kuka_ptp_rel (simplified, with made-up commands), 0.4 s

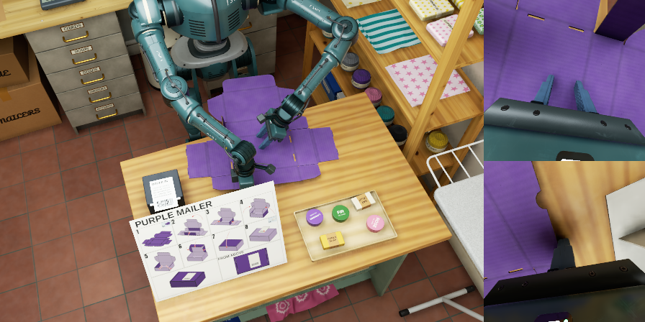R joints 77 -2 -89 32 78 -76 -45, 619 -48 893, 8 -1 -100, 98 -16 8, 0. L joints 85 37 -111 96 109 -45 -52, 440 64 898, -7 -50 -86, -99 14 0, 40. Torso joints 453. Base. Camera 1464 -265 2442, -52 13 -84, 29 96 -3

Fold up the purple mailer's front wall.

R: PTP_REL {A1 1.73, A2 3.43, A3 0.51, A4 7.75, A5 -0.23, A6 -2.57, A7 4.03}
R: GRIP(0.4)
L: GRIP(40.0)
